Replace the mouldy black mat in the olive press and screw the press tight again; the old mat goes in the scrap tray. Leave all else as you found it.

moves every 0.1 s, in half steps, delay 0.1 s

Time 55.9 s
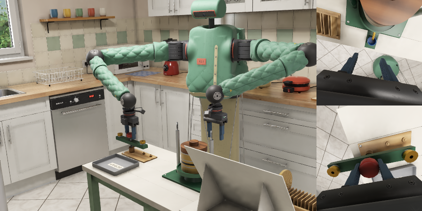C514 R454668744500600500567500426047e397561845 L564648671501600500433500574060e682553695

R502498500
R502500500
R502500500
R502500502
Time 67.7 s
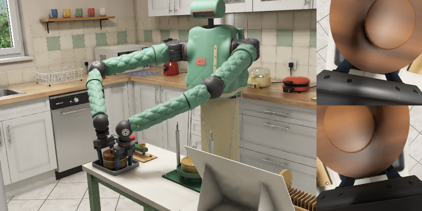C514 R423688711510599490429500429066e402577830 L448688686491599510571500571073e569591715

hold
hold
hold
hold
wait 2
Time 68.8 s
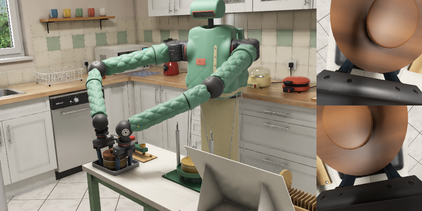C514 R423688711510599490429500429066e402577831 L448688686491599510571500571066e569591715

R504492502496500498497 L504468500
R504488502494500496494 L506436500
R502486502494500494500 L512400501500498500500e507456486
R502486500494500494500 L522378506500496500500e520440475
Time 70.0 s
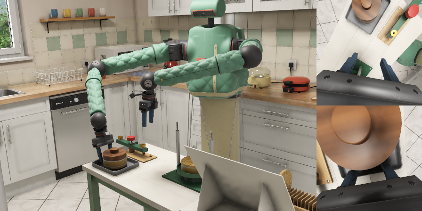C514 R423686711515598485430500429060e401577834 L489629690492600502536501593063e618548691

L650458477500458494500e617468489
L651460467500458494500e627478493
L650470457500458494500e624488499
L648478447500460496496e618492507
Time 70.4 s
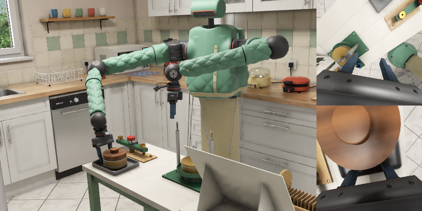C514 R423686711515598485430500429060e401577834 L521621683495600500505500600060e649540690

L645480436500462496500e611494512
L641486430502464496500e603502516
L634488424502466496500e591508517
L635494414500466496496e589512521
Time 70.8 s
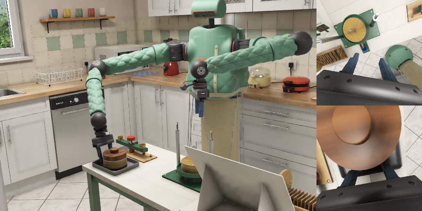C514 R423686711515598485430500429060e401577834 L552618668498600500478500597056e676539695

L627498409500470496500e571512519
L623500405500472498497e561514518
L616502398500474498500e549518516
L616508392500474498500e533520510
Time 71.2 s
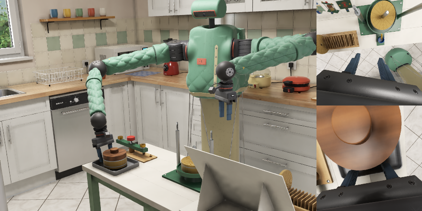C514 R423686711515598485430500429060e401578834 L579618647499600500457500590049e693541700

L608514390500476498500e518518505
R502496502 L605518385498478498495e502520498
L597526385498480500500e489528491
L591536384498482500497e477536486
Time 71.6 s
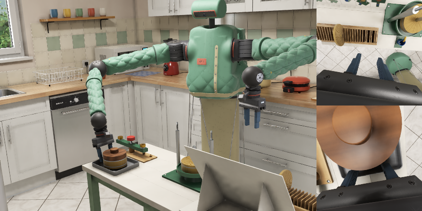C514 R423686711515598485430500429060e401578835 L602623621500600500442500581044e699544702

L583550386498486498500e456542477
L572562391498488498500e442544474
L555576412498490500500e436554471
L539586437498494500500e434556473
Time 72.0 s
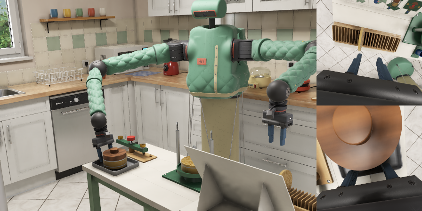C514 R423686711515598485430500429060e401577834 L619637598500600501434500575041e692553699

L519574465
L505552488
L498522500498500500500
L498506504
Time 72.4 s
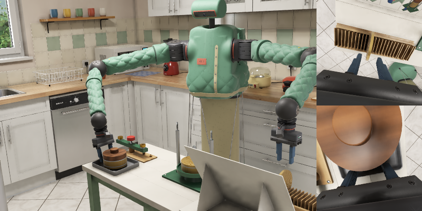C514 R423686711515598485430500429060e401577835 L622649593500600500433500575041e688558697

hold
hold
hold
hold
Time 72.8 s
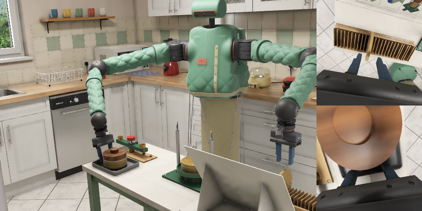C514 R423686711515598485430500429060e401578835 L621650593500600500433500574041e687559697

R500498502 L502498502
R500500502
L502496502
L502496502
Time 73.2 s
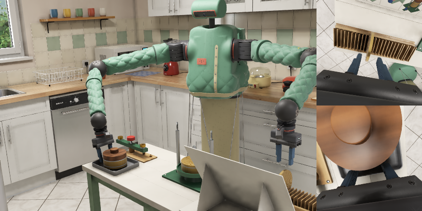C514 R423686711515598485430500429060e401578835 L621650593500600500433500574041e688559697

hold
hold
L498522500500500500492
L496548498500498500487
L498554500
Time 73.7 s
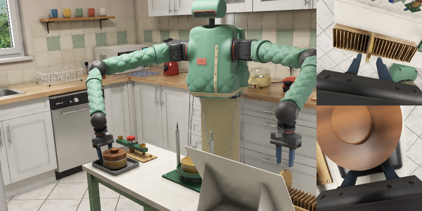C514 R423686711515598485430500429060e401578835 L621655592500600500433500574028e685562696

L500540500
L500522504
hold
hold
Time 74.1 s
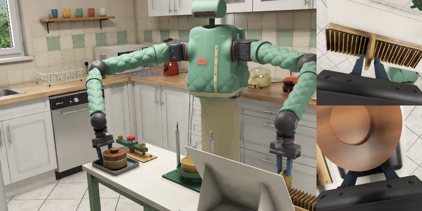C514 R423686711515598485430500429060e401578835 L621662592500600500433500574028e684566696

L502496502500500500472
hold
hold
hold
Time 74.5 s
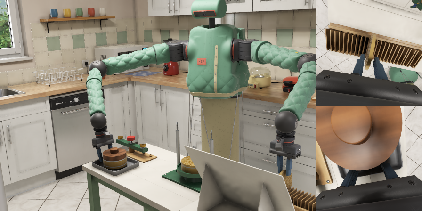C514 R423686711515598485430500429060e401578835 L621661592500600500433500574014e684566696

hold
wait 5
L502496504
hold
L502496502
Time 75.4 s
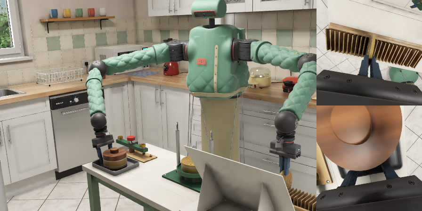C514 R423686711515598485430500429060e401578835 L621662592500600500433500574007e685566696

hold
hold
L502472502e475492492
L502444502
L500412502
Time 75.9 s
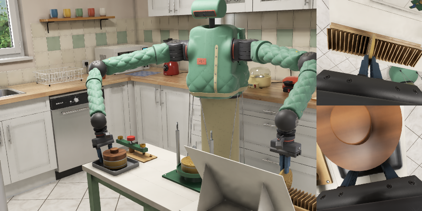C514 R423686711515598485430500429060e401578835 L621658592500600500433500574007e685564696

L496400506496502498500
L475400514485508489500e488452495
L448416524472516478500e480446495
L429436535462520471500e472448494
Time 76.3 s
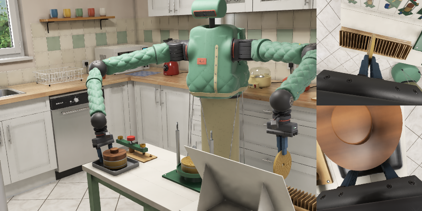C514 R423686711515598485429500429060e401578835 L617638594506600492436510576007e689554698

L421450542458524469500e463452491
L421458544456526471500e461460491
L422462546454526473500e459468491
L424464551452526476500e457470491
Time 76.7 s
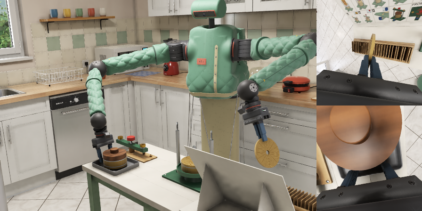C514 R422686711515598485430500429060e401578834 L598627603524585453461553575007e685539698

L426464553453528479500
L428462553451528480500
L426464555449530484500e461508487
L428464555451530488500e467530486
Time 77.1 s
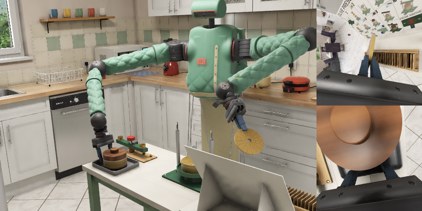C514 R422686711515598485430500429060e401578834 L581619615521558421485582556007e679534696

L428466555451530490500e461528485
L428468557450532494500e463536485
L425468561450534498500e469550486
L425470561450536500500e467538488
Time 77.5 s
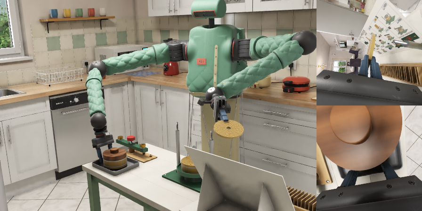C514 R422686711515598485430500429060e401578834 L566613626505528404499596528007e676538695

L425474563454536503500e469548488
L423484571460536505500e475562488
L428498573467536508500e465552489
L438526574480534505500e463540489
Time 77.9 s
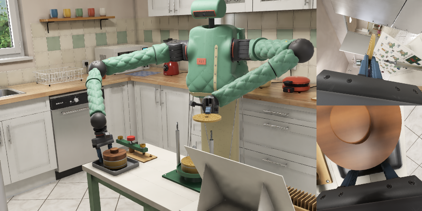C514 R422686711515598485430500429060e401578834 L548609641478496403499600496007e672547693

L449552572494530502500e476560494
Re507514484 L472576558508520497500e492578497
L493598544517510493500e494574500
L506592527519504491500e486546499
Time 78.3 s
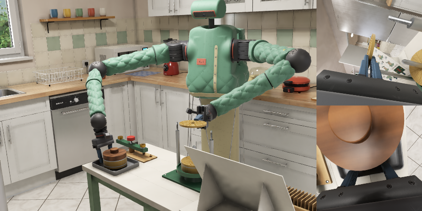C514 R422686711515598485430500429060e401578835 L538625655460496408498600497007e668562692

L511592519517502491500e482540499
L507566509512500495500e488532499
L506546504e484526499
L506522502e486518499
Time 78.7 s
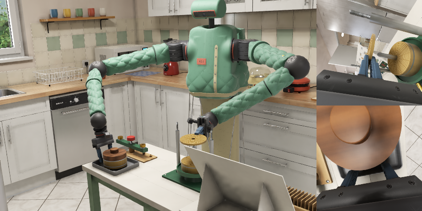C514 R422686711515598485430500429060e401579835 L539641658459507409503600506007e667568692

hold
hold
hold
L504496500500500500500
hold
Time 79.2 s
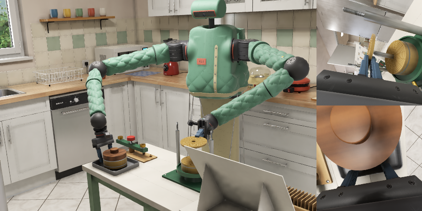C514 R422686711515598485430500429060e401579835 L540642658459507409503600506007e667569692

L502504502
L502516506
L504526506
L504534504
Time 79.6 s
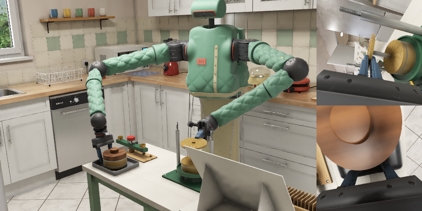C514 R422686711515598485430500429060e401579835 L540646659459507409503600506007e666571692

L502542502e476532500
L502560506e478544502
L502560506e495560508
L504550506e503562510
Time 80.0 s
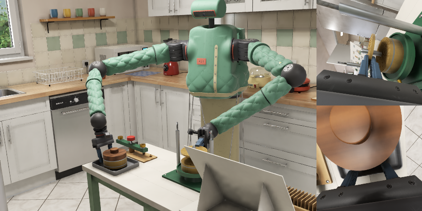C514 R422687711515598485430500429060e401579835 L540658658460507409503600506007e664581693

Re505502480 L504528506500502500510e499538508
L504506506502502500508
hold
hold
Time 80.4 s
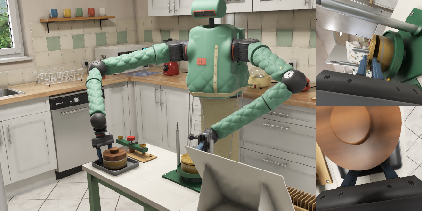C514 R422686711515598485430500429060e401578834 L540661659459507409503600506016e665585694

hold
hold
hold
hold
L514496525
